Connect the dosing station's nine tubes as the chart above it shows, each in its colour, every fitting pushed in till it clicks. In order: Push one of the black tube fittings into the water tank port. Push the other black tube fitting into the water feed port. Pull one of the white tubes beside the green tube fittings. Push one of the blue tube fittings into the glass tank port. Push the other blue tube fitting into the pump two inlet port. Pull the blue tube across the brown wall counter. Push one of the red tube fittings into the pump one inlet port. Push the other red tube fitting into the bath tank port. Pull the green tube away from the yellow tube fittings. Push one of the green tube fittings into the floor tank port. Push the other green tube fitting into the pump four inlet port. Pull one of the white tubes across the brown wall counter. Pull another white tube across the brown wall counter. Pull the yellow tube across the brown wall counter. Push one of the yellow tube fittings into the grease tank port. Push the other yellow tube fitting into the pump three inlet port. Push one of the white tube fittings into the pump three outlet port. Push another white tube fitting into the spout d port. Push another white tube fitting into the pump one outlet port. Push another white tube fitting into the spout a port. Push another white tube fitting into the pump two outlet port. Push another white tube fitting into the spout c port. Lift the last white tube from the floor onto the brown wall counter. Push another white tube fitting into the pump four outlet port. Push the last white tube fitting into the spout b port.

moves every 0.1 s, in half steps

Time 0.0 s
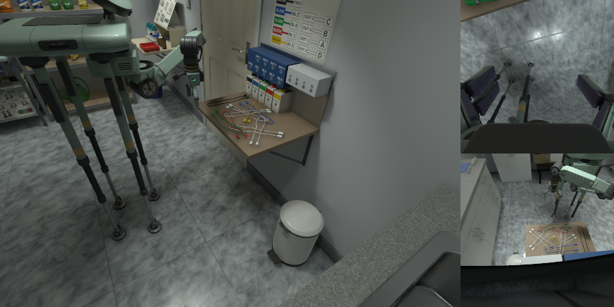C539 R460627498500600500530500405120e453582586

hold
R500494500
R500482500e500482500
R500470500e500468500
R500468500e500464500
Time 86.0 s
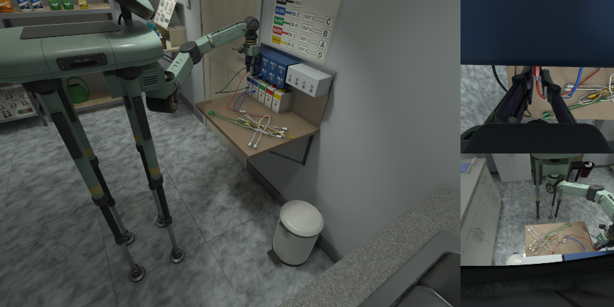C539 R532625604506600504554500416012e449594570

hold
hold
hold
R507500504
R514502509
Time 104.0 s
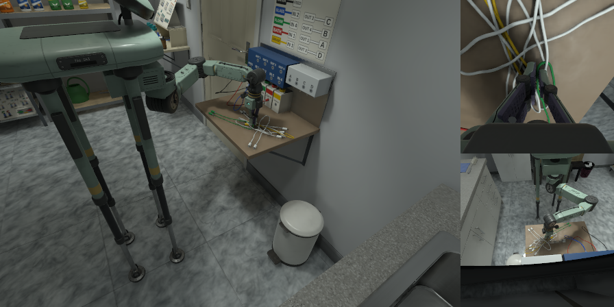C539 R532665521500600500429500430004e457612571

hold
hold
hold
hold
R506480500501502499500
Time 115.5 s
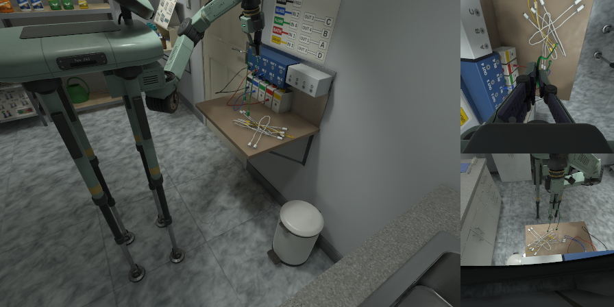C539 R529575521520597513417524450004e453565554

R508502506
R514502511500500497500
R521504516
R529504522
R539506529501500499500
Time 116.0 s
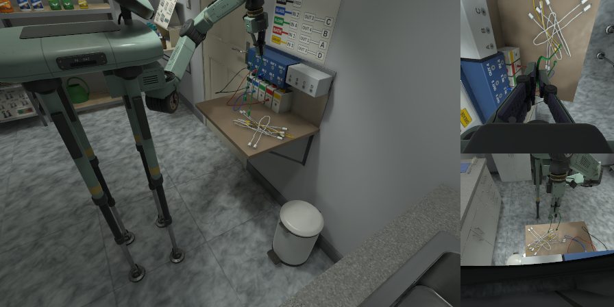C539 R534576525521597513417525449004e455567554

R548510537e520504495
R556514543e523506495
R562518546503500497500e528510495
R567526549e533516496
R563534547e530522499
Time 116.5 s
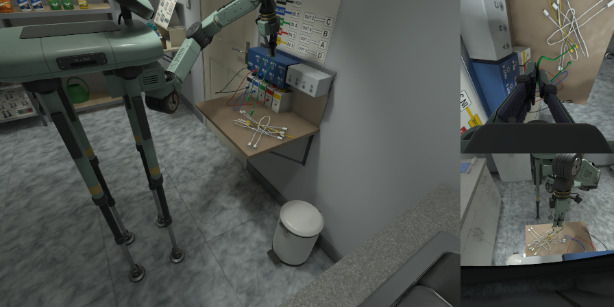C539 R550581536521597514417526450004e463569553

R552540542500502497500e524524505
R538548533500504497500
R524552524500504500500
R505556514501504501500
R487560504500506503500
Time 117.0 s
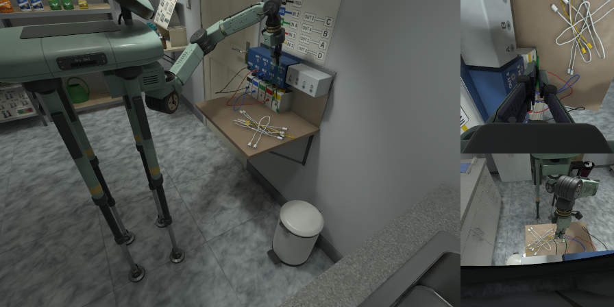C539 R556595543522597514416526453004e466577556

R467564498499508504500e467532535
R453568490494510506500e457534536
R438568485496510507500e450536538
R427568479494510508500e447540538
R418566479496510510500e443540536
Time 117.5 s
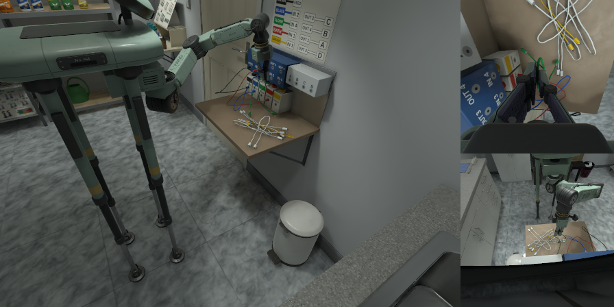C539 R541612540518598509411520459004e455586565

R415568482496512510500e436538532
R417570486496512510500e426516522
R420572489496512510500e425514517
R422572492496512510500e436530518
R427578493496512510500e442542518
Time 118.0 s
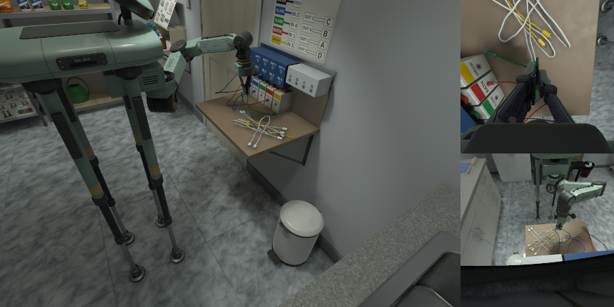C539 R520631537512599505406513469004e437593572

R429582496496512510500
R434582498496510510500
R439582498497510508500
R446578499498510510500e456542507
R453570501498510507500e462532501
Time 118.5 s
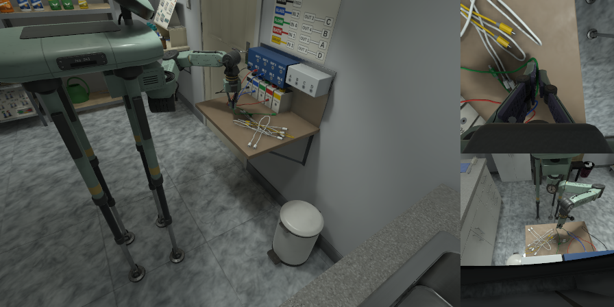C539 R504652536504600502403505478004e423606575

R462562501498508507500
R467554501499506504500
R475546500499504504500
R482534501500504503500
R487528501500504503500
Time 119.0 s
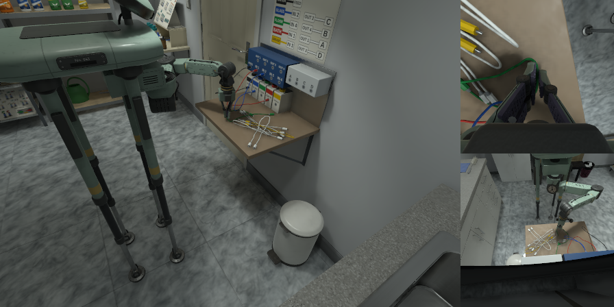C539 R497665537501600501401501483004e417614575

R492518500
R494512500
hold
hold
hold
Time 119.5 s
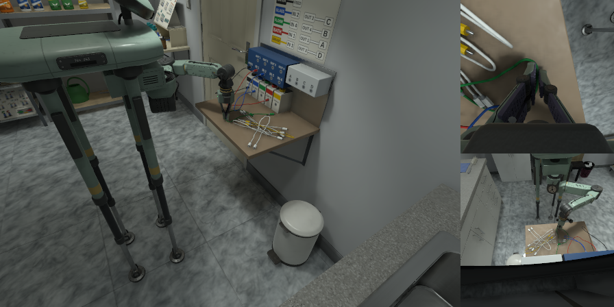C539 R496667537500600500401500483004e415616575

hold
R500500500500500500516
hold
hold
hold
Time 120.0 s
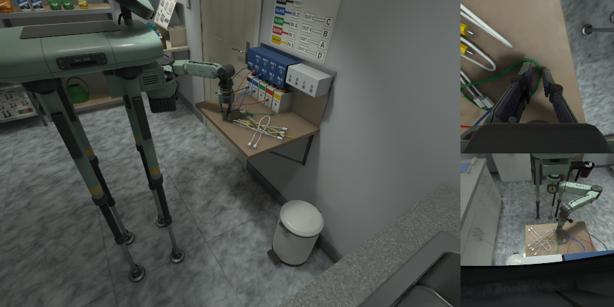C539 R496667537500600500401500483020e415616575

hold
hold
hold
hold
R500482500
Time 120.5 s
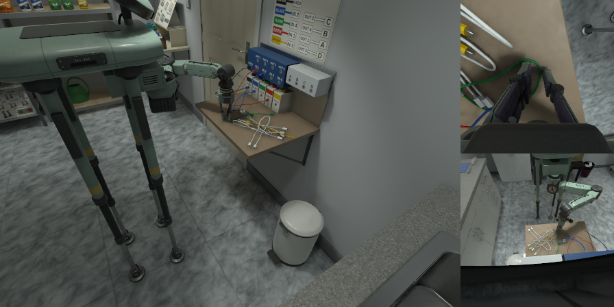C539 R496667537500600500401500483020e415616575

R503462500500500500528
R511446500500492500500e511464500
R525440500497482500500e523458500
R551436501496468499500
R574440501496454496500
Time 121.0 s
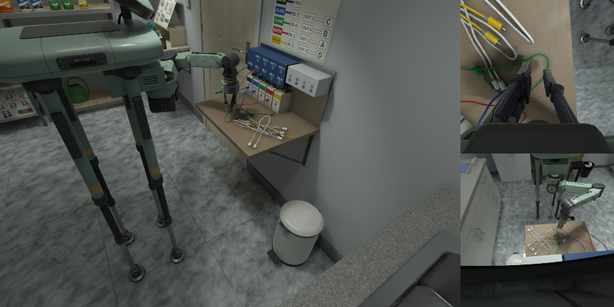C539 R504652537502600499406501467021e421607575

R589446500494448494500
R592452500493448493500e568462492
R596452501494446491500e567456488
R595454503497446491500
R596456507499446490500
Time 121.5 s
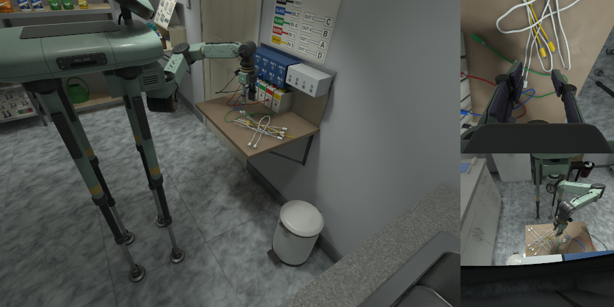C539 R528639537509600496432503427048e439597573

R593458512499446490500
R589460531499448490500e553468479
R583464548502448490500e544470479
R576478560502448490500e538480482
R573498563502446490500e538492485
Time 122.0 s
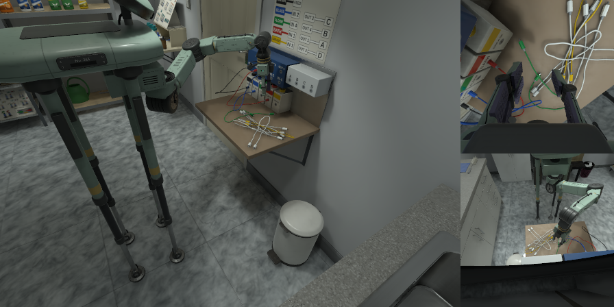C539 R550630547517599502473506404048e453589567

R555540550502446490500e524508496
R531580529504448490500e508522506
R513598513506460492500e497530511
R506594509503472494500e498532510
R504574507501484496500
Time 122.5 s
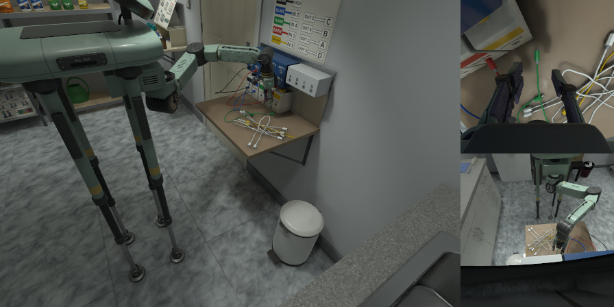C539 R557650552520597510510509401048e457594568

R504550504501494499500
R503524503
hold
hold
hold
